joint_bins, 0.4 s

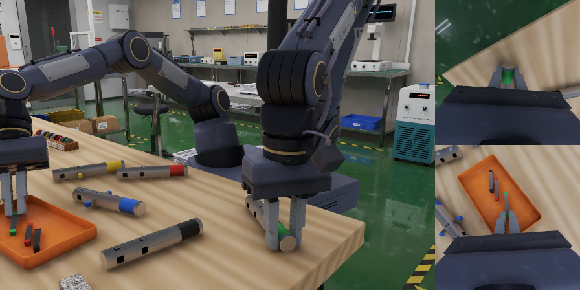R joints -22 66 -9 43 26 59 110, 665 108 870, 14 61 -78, 97 -23 0, 7. L joints 18 11 -10 101 -18 61 48, 374 428 865, -1 -1 -100, 93 -36 -1, 25. Torso joints 388. Camera 722 748 1132, -57 -78 -27, -81 59 -1

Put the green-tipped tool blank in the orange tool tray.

128 128 128 128 128 128 128 60 128 128 128 129 127 126 128 92 128
